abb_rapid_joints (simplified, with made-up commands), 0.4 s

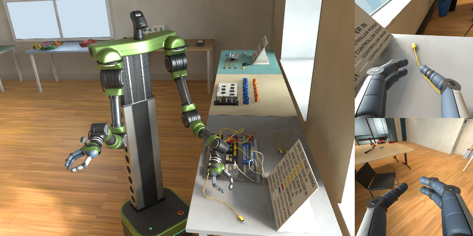R joints 38 7 128 0 -63 100, 463 -632 349, 16 -93 -34, -98 -20 8, 25, tips 0 -21 146, 12 20 147, -12 20 147. L joints -10 24 68 42 -62 37, 759 37 80, 81 -14 -57, -38 -86 -34, 24, tips 0 21 146, 12 -20 146, -12 -20 147. Torso joints 671. Base. Camera 1759 -886 1147, -76 49 -43, 57 82 -6
T_ROB_R: MoveAbsJ [38.1,6.9,128.1,0.1,-63.2,99.5], v10, fine, tool0;
T_ROB_R: g_MoveTo 24.5;
T_ROB_R: Set_thumb [0.0,-21.3,145.7];
T_ROB_R: Set_index [11.5,20.3,146.6];
T_ROB_R: Set_middle [-11.5,20.4,146.5];
T_ROB_L: MoveAbsJ [-9.8,24.0,67.9,41.5,-62.5,37.4], v10, fine, tool0;
T_ROB_L: g_MoveTo 23.8;
T_ROB_L: Set_thumb [0.0,20.8,145.7];
T_ROB_L: Set_index [11.5,-20.1,146.4];
T_ROB_L: Set_middle [-11.5,-20.1,146.6];
Set_torso [670.7];
Set_base [0.0,0.0,0.0];

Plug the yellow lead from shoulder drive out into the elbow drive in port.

T_ROB_R: MoveAbsJ [37.7,7.3,127.0,-0.3,-62.8,99.7], v40, fine, tool0;
T_ROB_L: MoveAbsJ [-9.8,24.9,66.1,41.7,-62.0,36.9], v40, fine, tool0;
T_ROB_L: g_MoveTo 23.5;
T_ROB_L: Set_thumb [0.0,20.7,145.8];
T_ROB_L: Set_index [11.5,-19.6,146.5];
T_ROB_L: Set_middle [-11.5,-20.4,146.6];
Set_base [19.8,-6.5,0.1];
